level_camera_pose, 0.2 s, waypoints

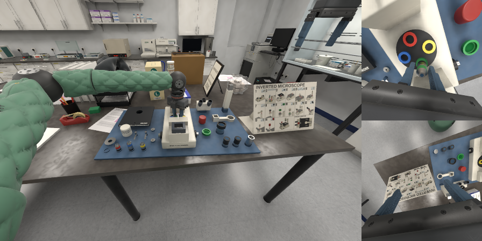R 508 40 541, 0 100 0, -100 0 -3, 110. L -17 403 575, 0 100 1, 82 0 -57, 35. Base. Head -1 36. Camera 1416, 0 60 80, 100 0 0
R627510385500600500400500497110 L496601394500600501582500443035 B500500500 E500500

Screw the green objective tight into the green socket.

L496601393500600500592500461035
